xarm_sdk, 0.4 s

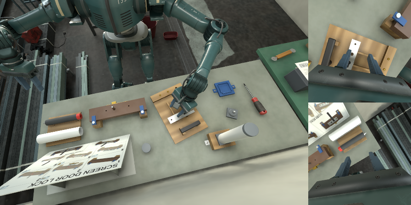R 436 -363 213, 37 -6 -93, -18 -98 0, 56. L 540 276 89, 15 -29 -94, -86 -50 2, 50. Base. Camera 765 180 740, -39 -1 -92, 5 100 -3
right.set_servo_cartesian([436.1, -363.0, 213.3, -179.9, -22.1, -10.2])
right.set_gripper_position(431)
left.set_servo_cartesian([539.8, 276.5, 88.8, 178.7, -19.1, -59.4])
left.set_gripper_position(385)
base.move(0.0, 0.0, 0.0)

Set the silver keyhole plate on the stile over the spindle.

left.set_servo_cartesian([545.5, 319.8, 82.3, 179.4, -20.0, -66.9])
